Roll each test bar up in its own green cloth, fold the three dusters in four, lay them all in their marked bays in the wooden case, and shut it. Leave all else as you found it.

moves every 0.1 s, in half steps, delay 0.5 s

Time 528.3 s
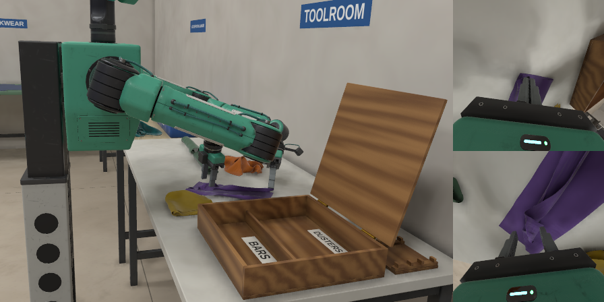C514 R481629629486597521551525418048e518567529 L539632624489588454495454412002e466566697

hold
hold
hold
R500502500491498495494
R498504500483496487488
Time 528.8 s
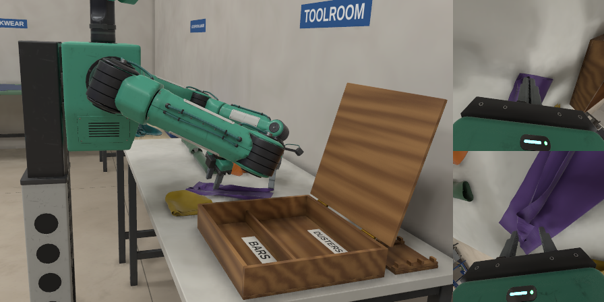C514 R485628624477591536548542423045e517571514 L539632624489588454495454411002e466566697

R498506500474496484500
R498508500472496482494
R498508500476498484500
R498506498483498487500
R498508498
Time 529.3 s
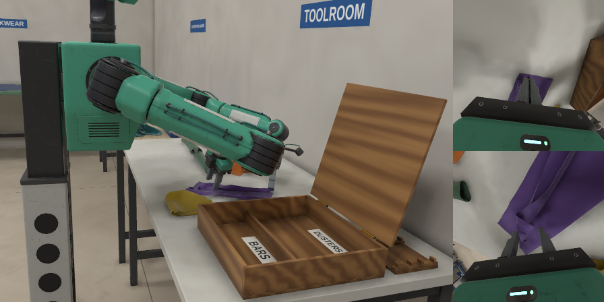C514 R485629624479593532550538422034e517570516 L539632624489588454495454411002e466566697

R498512498496500498500
R498514498
R498514498
R498512500
R498508500502500500495
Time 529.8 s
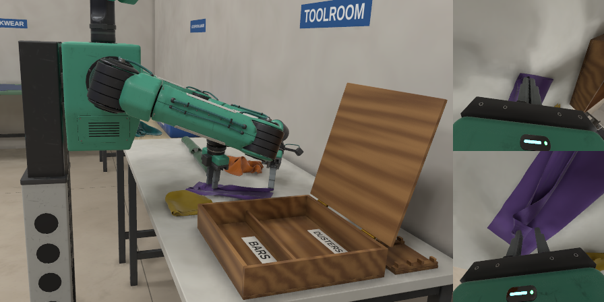C514 R485631625491599512556515419027e519565530 L539632624489588454495454412002e467566697

R498504500
R498500500500500500495
R496500502
R494498505500500498497
R494498503
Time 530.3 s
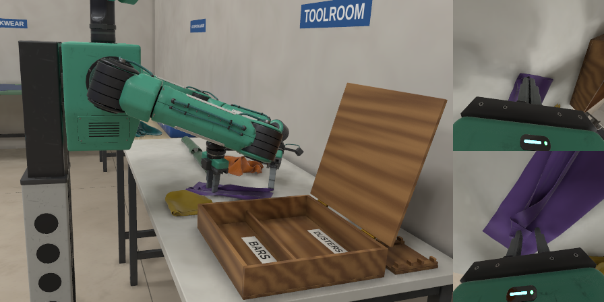C514 R485635625492599511556514418027e518566531 L539632624489588454495454411002e466566697

R494498503500500500496
R496498502
R496498504500500500497
R494498505
R494498505500500500497
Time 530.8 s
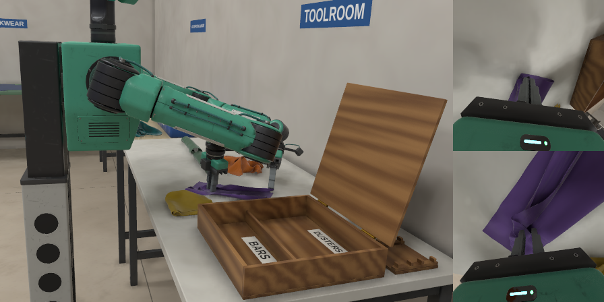C514 R484635626492599511556514418014e518567532 L539632624489588454495454411002e466566697

R496498502
R496498502
R496498502
hold
R498498500
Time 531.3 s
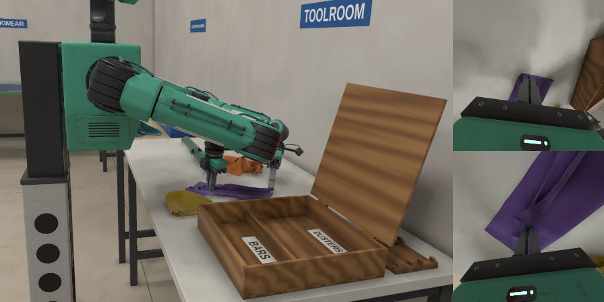C514 R483635627492599511556514418002e518567533 L539632624489588454495454411002e466566697

hold
hold
hold
R496486502496500496500 L494496501502504500500
R493472509489500491500 L490492503504506500500
R489466513485500489500 L490490505506508499500
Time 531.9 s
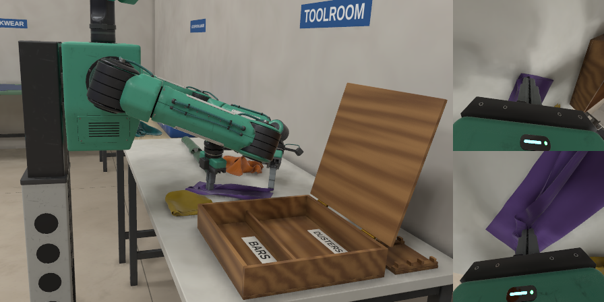C514 R483635628492599511556514418002e518567534 L539632624489588454495454411002e466566697

R489470515483500489500 L491490507504506500500
R489476517485500489500 L494490503502504498500
R488482521487500489500 L498490500
R486486525487500491500 L498490500
R484488527487500491500 L498492500
R486490527487500491500
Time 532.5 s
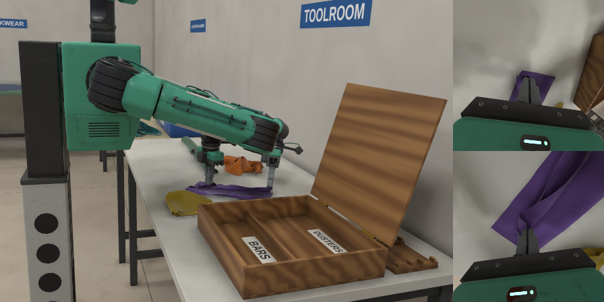C514 R482630630498600503556504418002e518563541 L538631625487590458491456410002e467565697

R486494525487500491500 L500496500
R486500525485500489500 L500498500
R488506525483500487500 L500500500498500500500
R488510523483500487500 L498502502496500502500
R490514521483500487500 L498504502
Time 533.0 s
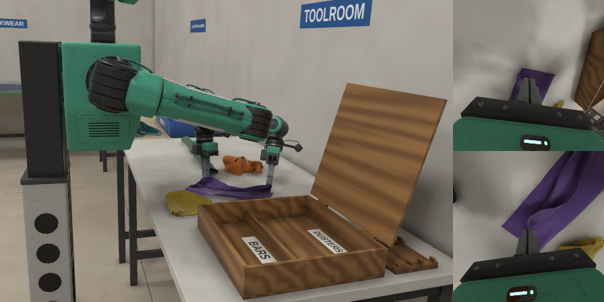C514 R479626637506599490556488418002e514558557 L537629626487590458490457410002e466564698

R491514517487500489500 L500504500498500500500
R491512513489500491500 L500502498496500500500
R495506507
hold
hold
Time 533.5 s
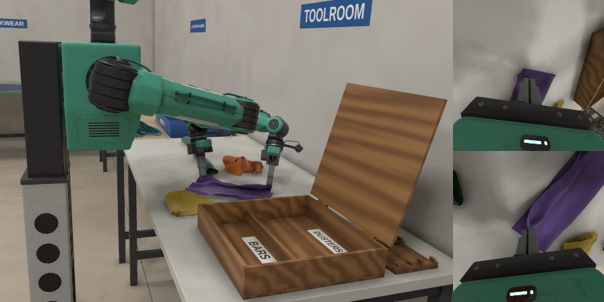C514 R476627644516596476554471421002e507557573 L538630627486589457491455411002e466565698

hold
hold
R495480490503506506500 L495478488506500497500
R492462481505512514500 L492458479514498497500
R492448473508516519500e534486457 L491442469518496496500
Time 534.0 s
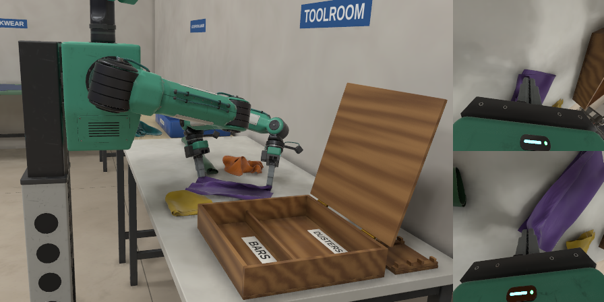C514 R475630647521593469552463423002e501557581 L538630627486588455491453412002e466566698

R489442471508518519500e534488453 L491436465520496498500
R490436473508518519500 L491428467520496496500
R490434473510516517500 L491426469520496496500e528442481
R492430473513510511500 L491426471520498496500
R492428475514504503500 L491426469520500494500
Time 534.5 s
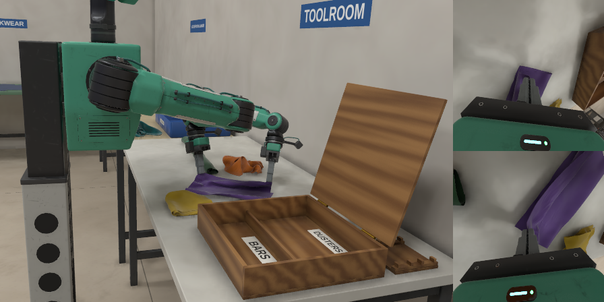C514 R474625644513595471550468420002e504557578 L537625624488591460491459409002e467563698

R494424474516500499500 L491424471520500494500
R494420476516500497500e525444466 L494422474520500494500
R494420480514500499500e523424470 L494422480518500494500
R497422488512500499500e516438476 L497426488516500495500
R500426498508496499500e507456489 L502428504512496497500
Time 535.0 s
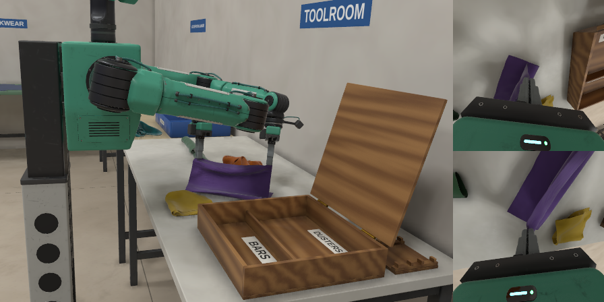C514 R472607637497598480543484411002e512553565 L535606616492597477493477403002e473549695

R503426506506492499500 L508428519508492497500
R505426516506492499500 L514428541506490499500e493454509
R510426521504492500500 L519428557504488500500
R512430525504492500500e495436507 L524432568504490500500
R512436527504492500500e494428503 L525440574504490498500
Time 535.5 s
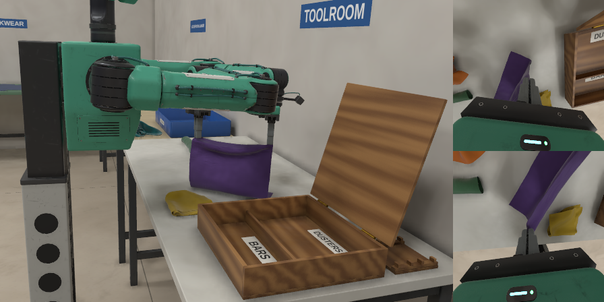C514 R471587633499600493543494410002e518539557 L535586611498600493492493401002e478534689

R514448525506492499500 L523452578506490497500
R514462523506492499500 L521462576506488499500
R516474521504492500500 L519472579504486500500
R514482521502490500500 L515482583502484500500
R514488521500490500500 L510486589502484500500
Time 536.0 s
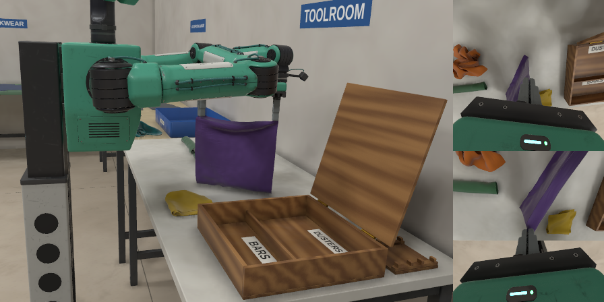C514 R474568638500600497550498413002e517526558 L540567625499600497502497400002e476523692

R514488521500490500500 L508488590500482500500e477496530
R511490515500490500500 L507490576500484498500e482496524
R507492511502492498500 L505492558502488498500e485498517
R504496504 L501496530502494500500
L499496506
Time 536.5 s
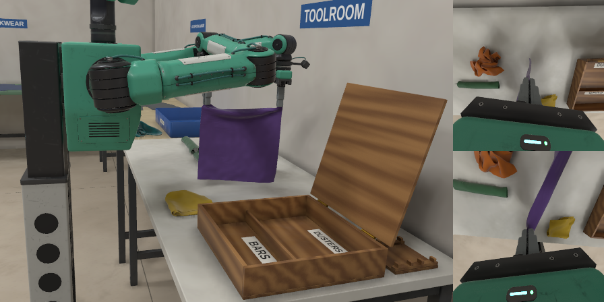C514 R478560645499600500557500418002e516519561 L546560648499600500514500401002e470519699

hold
hold
hold
L498498498
hold
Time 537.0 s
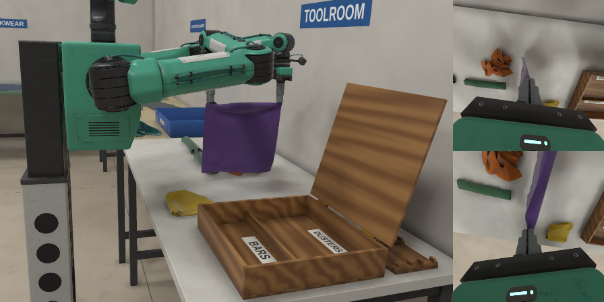C514 R481558649500600500562500422002e514518563 L547558664500600500525500403002e465518706

hold
hold
hold
hold
hold
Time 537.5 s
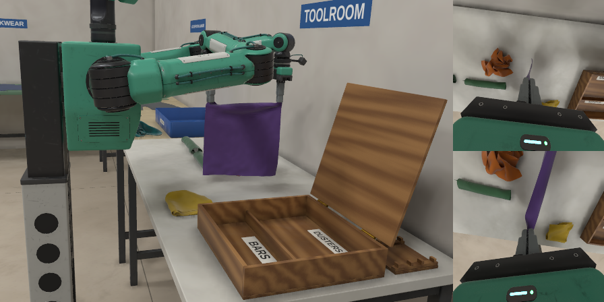C514 R481558649500600500562500422002e514518563 L547558664500600500524500403002e465518706

hold
hold
hold
hold
hold
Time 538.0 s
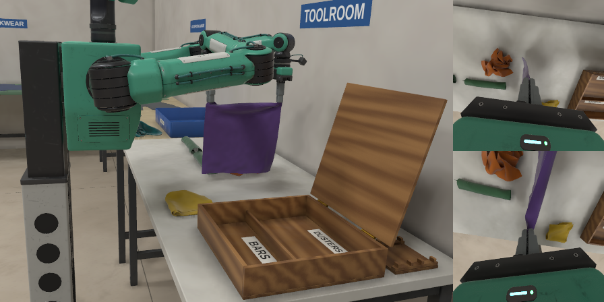C514 R481558649500600500562500421002e514518563 L547558664500600500524500403002e465518706

hold
hold
hold
hold
hold
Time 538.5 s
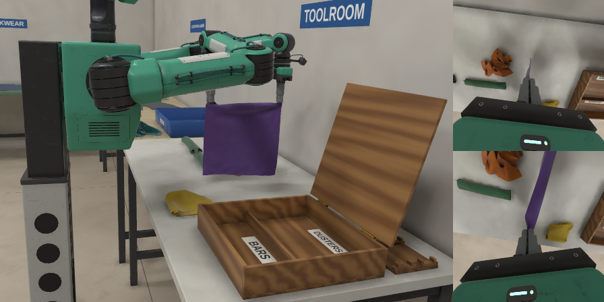C514 R481558649500600500562500421002e514518563 L547558664500600500524500403002e465518706

hold
hold
hold
hold
hold
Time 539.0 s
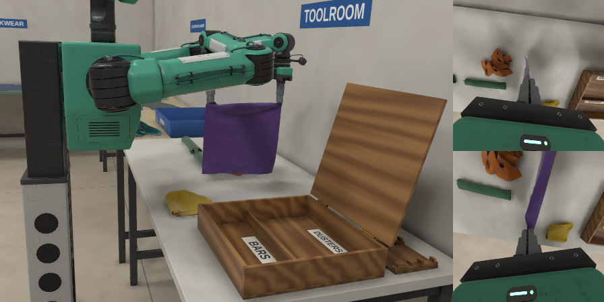C514 R481558649500600500562500421002e514518563 L547558664500600500524500403002e465518706

hold
hold
hold
hold
hold
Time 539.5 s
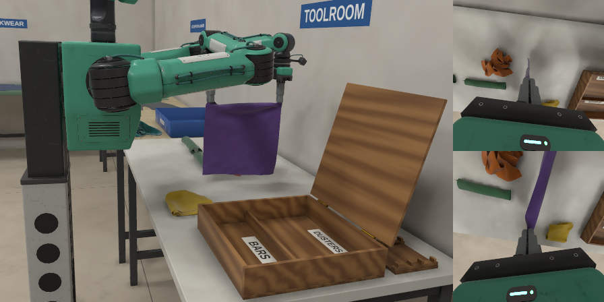C514 R481558649500600500562500421002e514518563 L547558664500600500524500403002e465518706

hold
R505508490 L505508491500498500500
R510520481 L511520485500496500500
R516528473500500502500 L514528479
R515532467 L514530477
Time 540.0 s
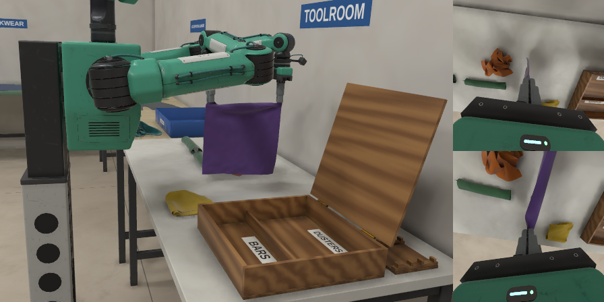C514 R481558649500600500562500421002e514518563 L547558664500600500524500403002e465518706

R513534463 L511534469
R509536461 L509536463
R508538457 L508538457500498498500
R510544451 L510544451e523516470
R513550445502500500500e517528442 L511550445504500500500
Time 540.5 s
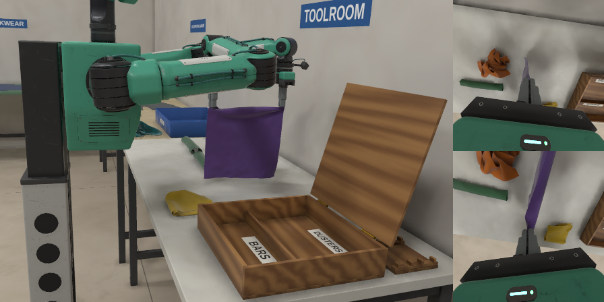C514 R484563645499600500562501421002e516521560 L550563661500600500526500403002e467520704

R513554441504500502500 L515552438506500501500
R514558436508500503500 L514558436508500501500
R514564434510500505500 L514564434510500503500
R514566434510500503500 L514564436510500503500
R514566436508498503500 L514564436510500501500
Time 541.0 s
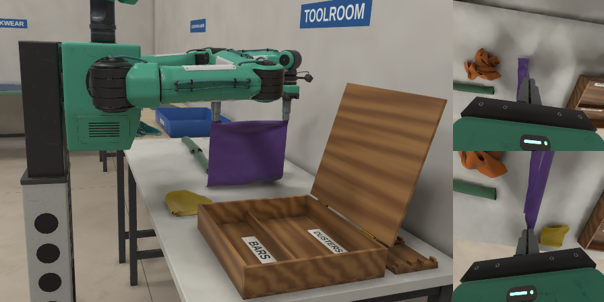C514 R487575634500600501562501422002e521528549 L553575650500600500527500404002e472524699

R515564438508498503500 L513564439510500501500
R513564439508500503500 L513566439510500501500
R513564441508500503500 L513564441508500501500
R513564445508500503500 L511564445510500501500e519530416
R511560449508500503500 L509558449510500501500
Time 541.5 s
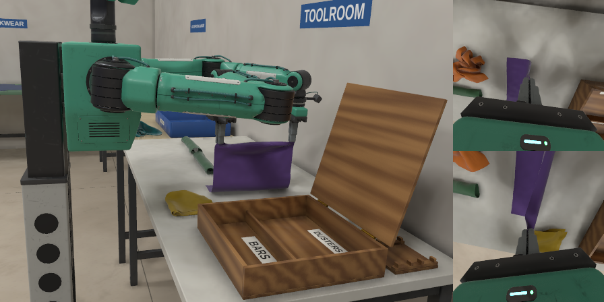C514 R491592617497600509562509422002e524540528 L557591634497600509526509404002e481531684

R510556451508500501500 L510554453508500501500
R510550455508500501500 L508548457506500501500
R509542461506500501500 L509542461506500499500
R507534467504500502500 L507534465506500499500
R504526474 L504526474
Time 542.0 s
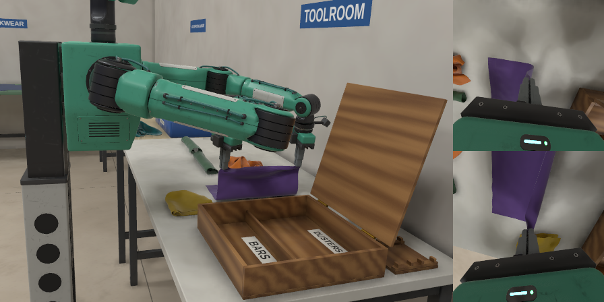C514 R495609601493598517562517423002e521552504 L561609618495598518526518405002e487540664

R501514486502500500500 L499512488
hold
L496498504
L496498502
R498498500
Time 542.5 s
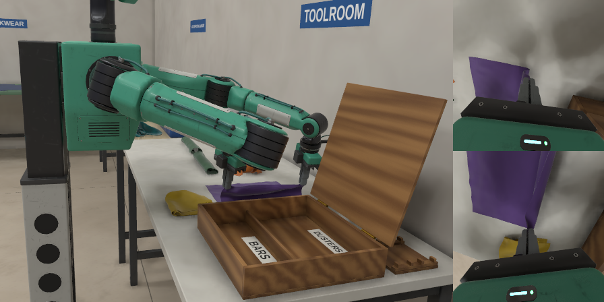C514 R498621590492597522561523424002e515558488 L564621606494597523526524406002e489547643

hold
hold
hold
hold
R501500486 L501502484
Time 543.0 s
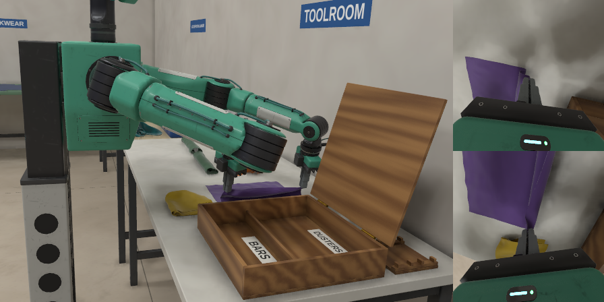C514 R498622589492597523561523425002e514559485 L564623606494597523526524406002e489549640

R505502469 L505506465
R505504463500500502500 L504506457
R503502470e492488475 L499502466500500500500e488524429
R499494490496500500500 L495494490498500500500e494522474
R493486511494500499500 L491486515496500500500
R488476525490500497500 L489470533492500497500
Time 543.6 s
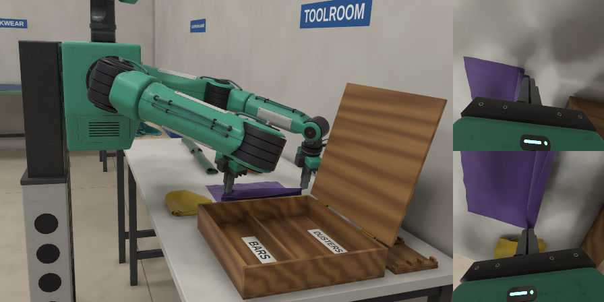C514 R499623587492597523561523424002e513559484 L565623603494597523526524406002e489549637

R485466533488500495500 L482456544488500495500
R483460540486500495500 L478450550486500495500
R482458542486500495500 L478448550484500497500
R480452544485500493500 L478448550484500497500
R480448548483500493500 L479448552484500495500
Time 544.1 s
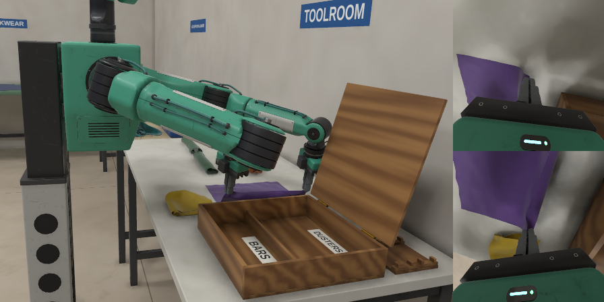C514 R499622583492598520561521424002e513556480 L566622599494598521526522406002e487553630

R479452552483500493500 L479456554482498496500
R479462554481500494500 L479466554482500496500
R480482548479500492500 L480486550479500494500
R484504542479500490500 L484506544477500494500
R487520537479500490500 L486522541477500494500e465526561
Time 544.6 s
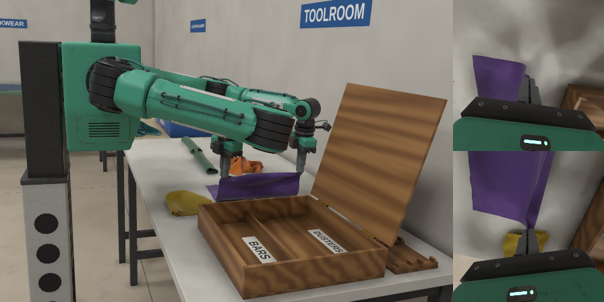C514 R495610594497600507562507422002e520551499 L561610612498600508526508404002e487551660

R487526537479500492500 L487528539477500494500e463532556
R485532539479500492500 L488534541475500492500e458542552
R486536541479500492500 L486538541473500492500e454546550
R487534539481500492500 L487536539477500492500
R489530531485500493500 L489530531481500494500
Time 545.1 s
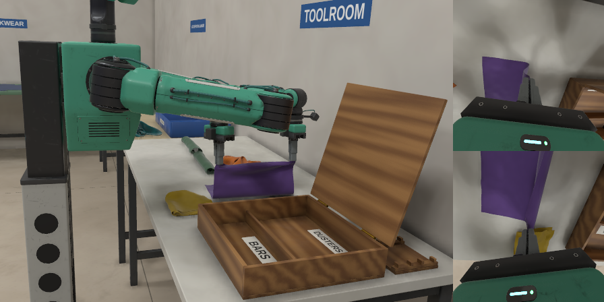C514 R491606607505599489562488422002e524545525 L557606625503599489526488404002e479554683

R493516517 L491518517488500497500
R496504502
R498498496500500500500
L500498496
hold
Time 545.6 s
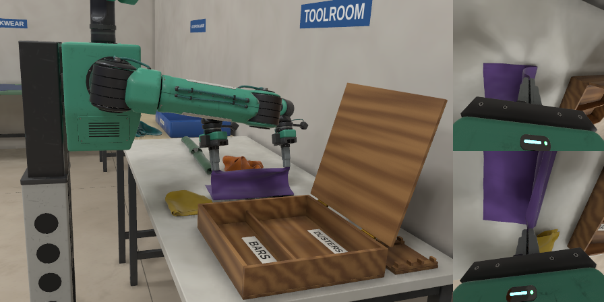C514 R488615618511595470560469426002e520547548 L554616636510594468525466409002e467563697

hold
hold
R495514512498500498500e492486527 L495512510496500498500
R491528529494500497500e483480554 L490526525494500497500
R487534539492500497500e475494562 L487536537492500497500
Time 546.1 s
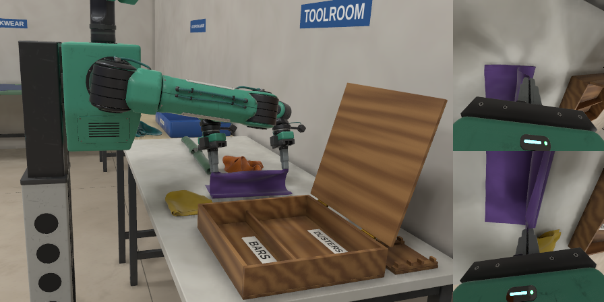C514 R487616619512594468560467427002e518548553 L553617637510593464525463411002e464566700

R486536541492500497500 L485536539490500497500
R487534537492500497500 L489532535492500497500
R491528531494500497500 L491526529494500499500
R492524525 L492520525496500498500
R492522523498500498500 L492518525
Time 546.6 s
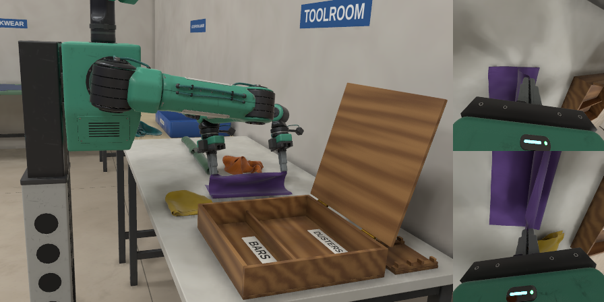C514 R486620623514593465560464428002e516546559 L552621641511592461524460412002e462568702

R492518525 L490516525
R490516525 L490514525
R492514521 L492510525
R493510517 L494506519
L497502508
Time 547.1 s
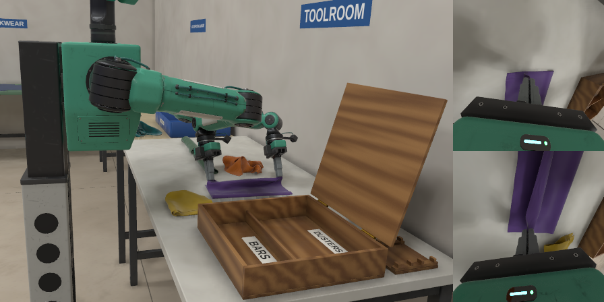C514 R484629633515590460559459430002e509551572 L550629650513589456523454414002e455573706

hold
hold
hold
hold
L498498498498500500500
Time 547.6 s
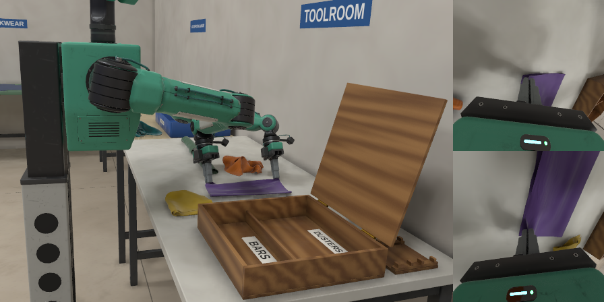C514 R482633639516590459559458431002e504554578 L548633657513589455523454415002e452575708

R498498498504500502510 L498498498502500500510
R498500500514500505500 L498498498512500503500
R498500502521500506500 L498498500521500506500
R497498510519500506500 L497496508521500506500
R494494519515500507500 L494494519516500505500
R492492525515500507500 L490492527514500505500
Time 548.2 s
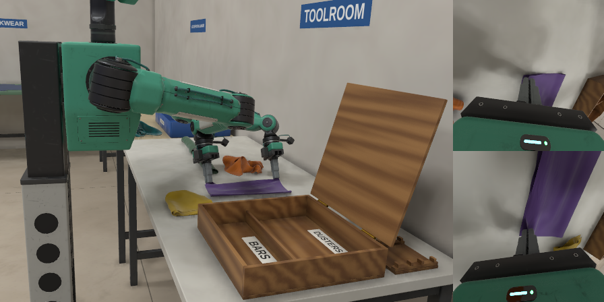C514 R482633639516590459559458431002e504554578 L548633657513588455523453415002e452575708

R492490523512502505504 L492490523514496505505
R495486510510510501500 L495484509512488505500
R498484500510518499500 L496478496510482505500e512480499
R502480496510522499500 L495472492511476507500
R504476496510524499504 L495468490511474509505
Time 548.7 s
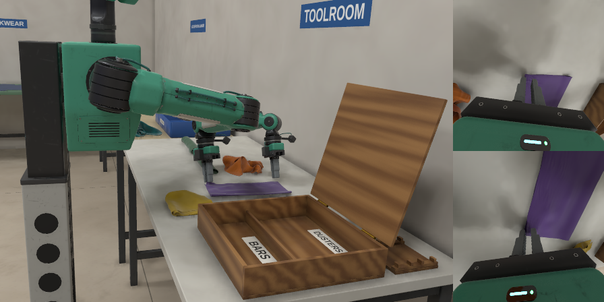C514 R481633642511595472560472426012e507555573 L547633659509594468525467409012e454571708

R504472496510526499500e514490479 L495466488511472509500
R503474494510528501500e514490479 L495472488513470511500
R503476494510530501500 L495478488515468511500
R505478493512530499504 L495484488513468509505
R507484493512530499500 L495490486507468505500
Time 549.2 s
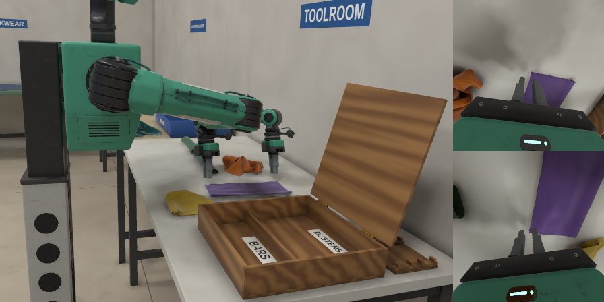C514 R481629645507598481552480417016e509555570 L546628662507598480538479410017e456566709

R507490493510530499503 L495496486504468504504
R507494493506532499500 L495500484502466502500
R507496493504532500504 L494500482502466502503
R509500491504532500500 L494500482502464502500
R509500491502534500503 L494500482502464502503
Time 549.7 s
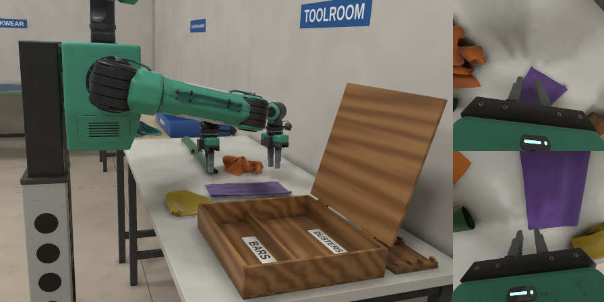C514 R482623644503599489528489405024e513553564 L545622659502600493563493423027e461562706

R511500491502536500500 L494500482502464502500
R513500491502536498503 L494500482502464502504
R515500491504536498500 L494502482502466504500
R515498491504536500503 L494502482502466504503e511498487
R515500491502536500500 L495502484502466502500e509500489
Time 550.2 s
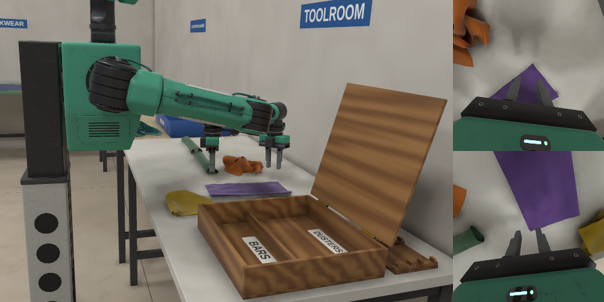C514 R485622643501600495499495400031e515555558 L544622656502600496584496446034e462564704

R515500491502536500504 L495502486502466502500
R513500491504536500500 L493508487502466502500
R515500491504534500503e505504484 L495514488500464500500
R515502491502534500500e503502488 L497520488500464500500
R515502493502534500503 L497522488500466500503
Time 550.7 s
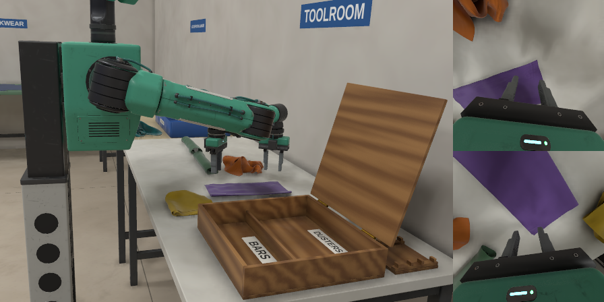C514 R489622641500600497466497406040e516557554 L543623652500600499597499477044e464565701

R514502495504534500500 L495520488500472500500
R511502493502534500500 L495514492500480500500
R511504493500534500500 L498504496500490500500
R511508493500534500500
R512514495502534498500
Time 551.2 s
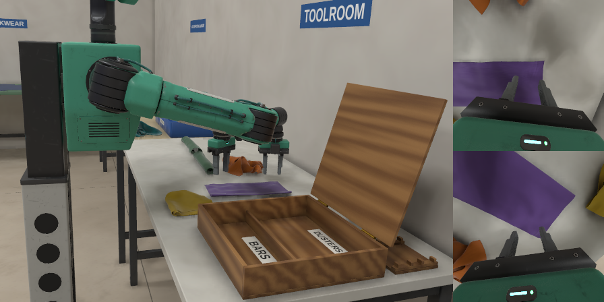C514 R493623639500600499437499422047e517559550 L542626649500600500600500510044e464568699

R512516495502534498503
R510516495500532500500
R510516495500528500500
R508514495500522500500
R506510495500516500500
